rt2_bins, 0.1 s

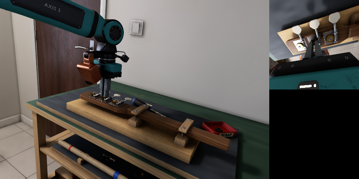R 583 -204 109, 0 0 -100, -12 -99 0, 7. Camera 66 -582 335, 86 42 -30, 47 -88 11

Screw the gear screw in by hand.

0 128 128 128 128 128 128 255
